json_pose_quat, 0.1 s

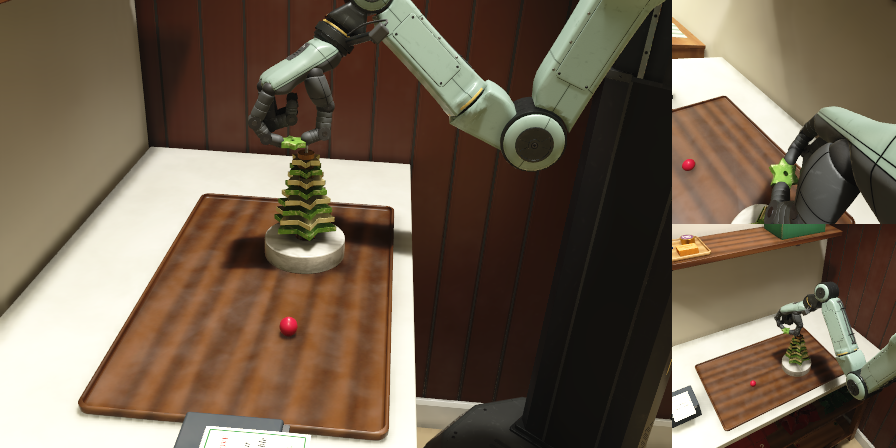R 462 -348 228, 10 14 -99, 85 -52 1, 14, tips 22 33 129, 23 79 130, 8 54 80, -13 50 71. Base. Camera 1125 385 624, -64 -61 -47, -70 71 4
{"arm": {"position": [0.462, -0.348, 0.228], "rotation": [0.036, -0.868, -0.488, -0.077], "gripper": 0.014, "thumb": [0.022, 0.033, 0.129], "index": [0.023, 0.079, 0.130], "middle": [0.008, 0.054, 0.080], "ring": [-0.013, 0.050, 0.071]}, "base": [0.000, 0.000, 0.000]}

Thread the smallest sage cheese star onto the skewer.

{"arm": {"position": [0.425, -0.364, 0.238], "rotation": [0.035, -0.896, -0.436, -0.072], "gripper": 0.011, "thumb": [0.022, 0.034, 0.128], "index": [0.023, 0.075, 0.129]}}
